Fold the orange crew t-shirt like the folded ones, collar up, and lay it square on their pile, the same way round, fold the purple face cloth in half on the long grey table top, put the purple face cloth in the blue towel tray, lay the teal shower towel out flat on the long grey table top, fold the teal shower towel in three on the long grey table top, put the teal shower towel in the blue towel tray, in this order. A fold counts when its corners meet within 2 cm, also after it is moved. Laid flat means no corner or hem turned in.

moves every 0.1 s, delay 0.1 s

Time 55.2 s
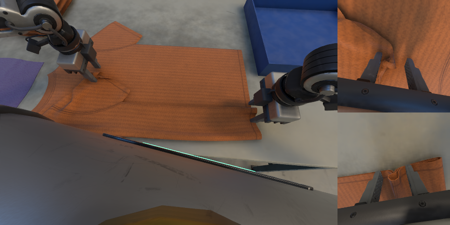C566 R566604299501599512491512401044e623521259 L440604336501599512508488599044e383531288 E514566

R502500515 L502500517
R501500515 L502500517
R501500516 L501500518e506498511
R501500516 L501500518e506496511
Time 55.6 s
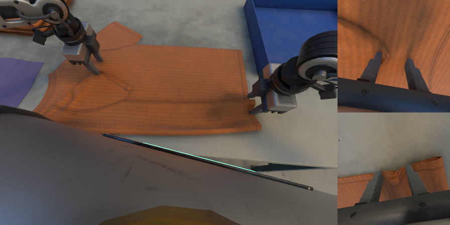C566 R567604306501599512491512401044e622521262 L440604344501599511508488599044e386532293 E514566

R501499516 L501499517
R501498515 L502497517
R501496516 L502494517501500500500
R501493517 L501493517
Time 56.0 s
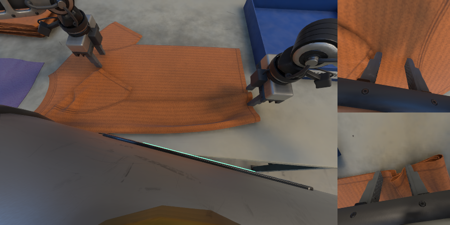C566 R568603313501599512491512401044e620521266 L441603351501599512508488599044e389531297 E514566

R501491516 L501492516
R501490516 L501491515
R500492513 L501492512
R500495509 L501495508
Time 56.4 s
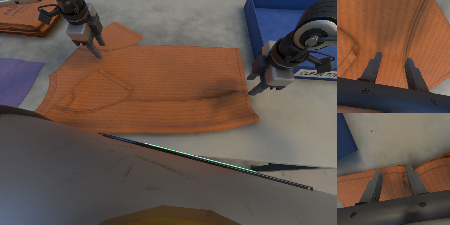C566 R568599319501599512491512401044e618520268 L442599358501599512508488599044e391530301 E514566

R500497505 L500497504
hold
hold
hold
R499500490496499501491
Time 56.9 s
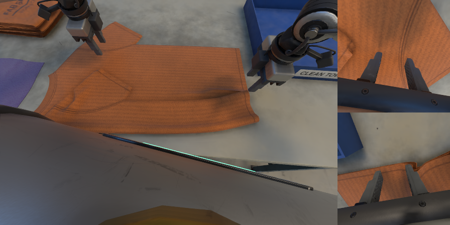C566 R568599321501599512491512401044e617519269 L442598359501599512508488599044e392530301 E514566

R497499480491499501500
R495498473488500501491
R494499469485500501500e498497502
R494503469484500501491
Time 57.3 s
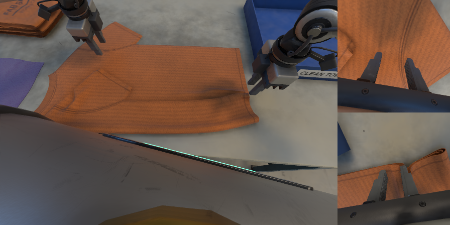C566 R566598311500600497492497400026e618519268 L442598359501599512508488599044e392530301 E514566

R494507472485500501500
R496511479488500501495
R497512487492500501500
R499508493
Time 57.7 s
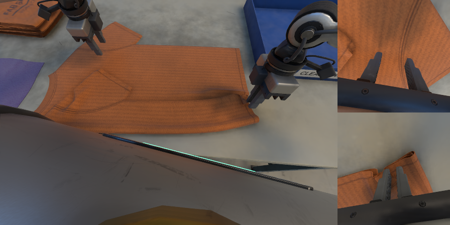C566 R564602301498597478492477403012e616522271 L442598359501599512508488599044e392530301 E514566

R500503498
hold
hold
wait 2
R500501500
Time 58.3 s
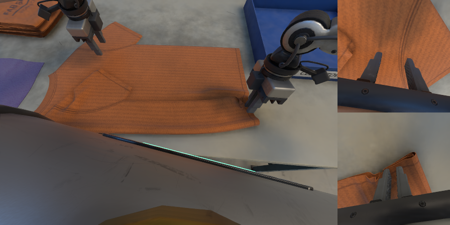C566 R564603300498597476492476403012e616522271 L442598359501599512508488599044e392530301 E514566

hold
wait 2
R500501500
hold
hold
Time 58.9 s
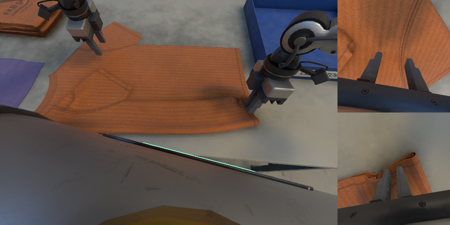C566 R564603300498597476492476403012e616522271 L442598359501599512508488599044e392530301 E514566

hold
hold
R500501496
R499501489
R499500485
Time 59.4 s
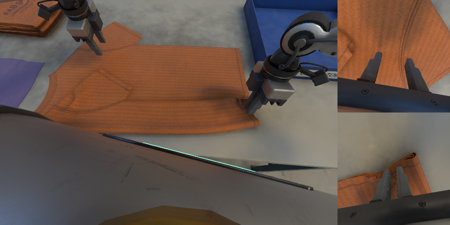C566 R564604297498597476492476403012e617522270 L442598359501599512508488599044e392530301 E514566

R499498485
R499499485
R498500484
R498501484
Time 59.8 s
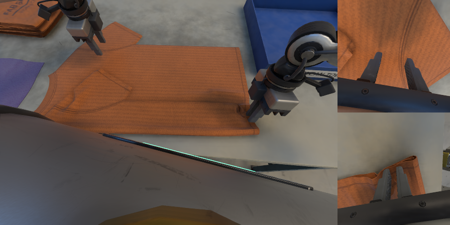C566 R563603291498597476492476403012e619522266 L442598359501599512508488599044e392530301 E514566

R499502484
R499502484
R499502484
R499502484
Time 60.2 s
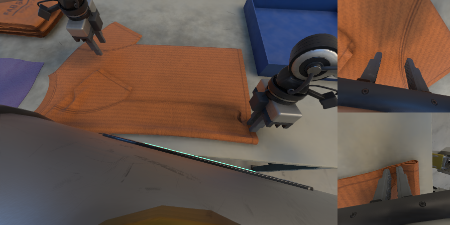C566 R562604283498597476492476403012e621523263 L442598359501599512508488599044e392530301 E514566

R499501484
R499500487
hold
hold
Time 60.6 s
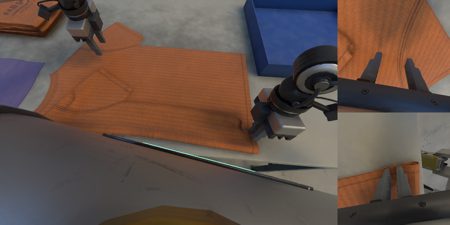C566 R562604279498597476492476403012e623523261 L442598359501599512508488599044e392530301 E514566

hold
R500494500
R500487502
R501483506501500500500
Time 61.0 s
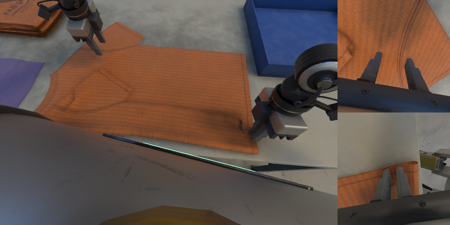C566 R562601279498597476492476403012e623522260 L442598359501599512508488599044e392530301 E514566

R501482510503500499500
R502484516506500499500
R503488521508500499500
R504492519508500499500
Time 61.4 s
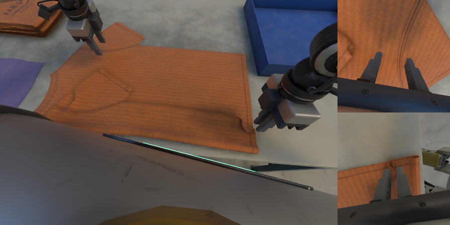C566 R563594285499599484492484402012e623519259 L442598359501599512508488599044e392530301 E514566

R503495515506500500500
R502498508
hold
hold
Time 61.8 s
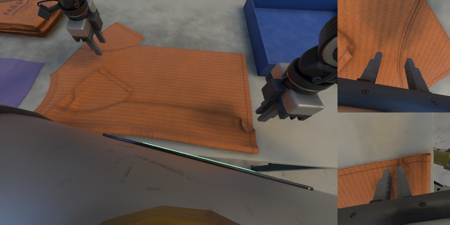C566 R564593289499599489492489401012e623518258 L442598359501599512508488599044e392530301 E514566

hold
R498501499501504500540
R496501497502508499540
R494502496503511499532
R493503496503513499500e499498502
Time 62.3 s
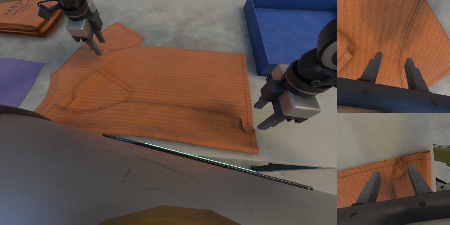C566 R562594289499600492481492402065e623519259 L442598359501599512508488599044e392530301 E514566

R494504495503514499500e500498501
R495505496503514499500e499501502 L500500501
R497506497503514499500e500503501
R498507497503514499500e500504501
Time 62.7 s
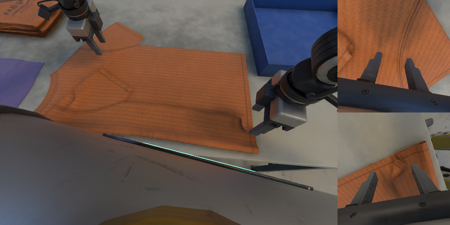C566 R560596287500600497460497408065e623519259 L442598359501599512508488599044e392530301 E514566

R498510497503511499500e500506502
R499512497502508500500e499506502
R500512498
R500511499500501500500
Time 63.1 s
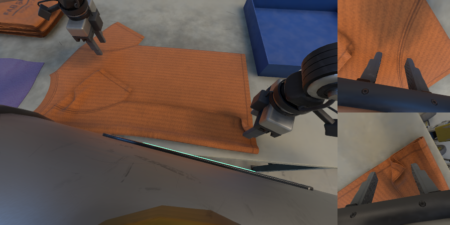C566 R560601285500600500449500414065e623521260 L442598359501599512508488599044e392530301 E514566

R500507500
hold
hold
hold
R503500505
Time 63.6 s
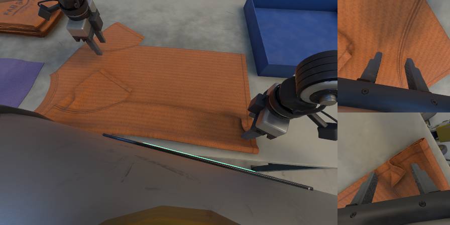C566 R560603285500600500449500414065e623522261 L442598359501599512508488599044e392530301 E514566

R507500510
R510500514
R512500516
R513500517
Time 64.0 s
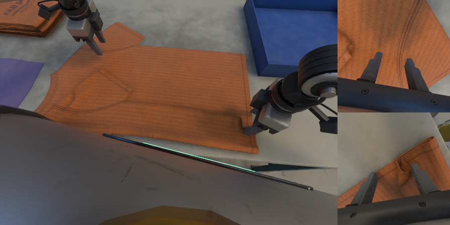C566 R563603290500600500449500414065e623522259 L442598359501599512508488599044e392530301 E514566

R513500518
R514500518
R513499518
R509498518500497500500
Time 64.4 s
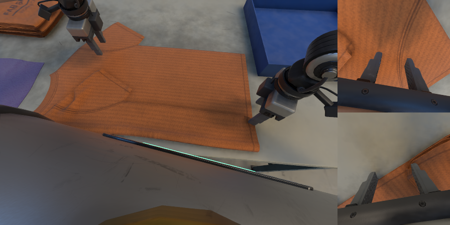C566 R569603298500600500449500414065e624522258 L442598359501599512508488599044e392530301 E514566

R504497519500493500500
R501495519500491500500e494494510
R500492519501490500500e493492511
R499489520501490499500
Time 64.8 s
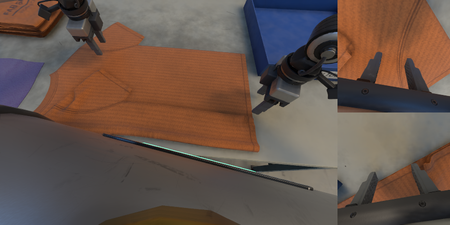C566 R571600307500600500459500409065e622520262 L442598359501599512508488599044e392530301 E514566

R498488519500491500500
R498490515500493500500
R498492510500495500500
R498496505500497500500
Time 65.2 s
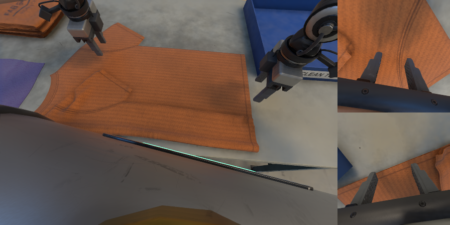C566 R570596314500600500470500405065e619519266 L442599359501599512508488599044e392530301 E514566

hold
hold
hold
R501501510500499500491 L502500510499500500494
